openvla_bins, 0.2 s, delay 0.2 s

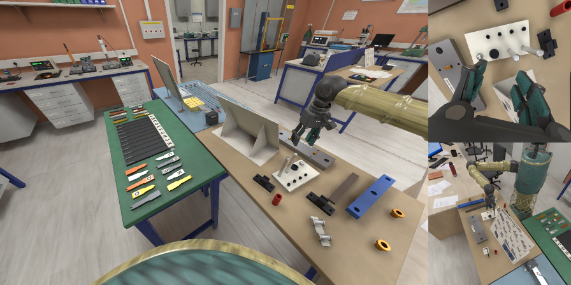R 397 -11 643, 0 75 66, -100 -1 1, 56. Base. Camera 613, 0 -76 -65

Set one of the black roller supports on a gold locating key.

94 139 113 128 96 101 129 128 128 128
